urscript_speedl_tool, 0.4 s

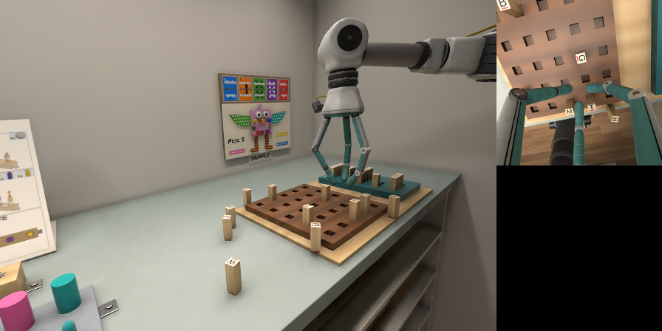R 209 165 522, 2 100 -3, 100 -2 -7, 25, tips 0 -19 200, 17 9 199, -16 9 199. Base. Camera 258, -1 23 97, 100 5 0

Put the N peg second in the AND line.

speedl(in_tool([-0.245, -0.110, 0.021, 0.05, 0.05, 0.94]), a=5)
rq_move(218)
set_thumb([0.000, 0.000, 0.000])
set_index([0.000, 0.000, 0.000])
set_middle([0.000, 0.000, 0.000])
set_base([0.000, 0.000, 0.000])
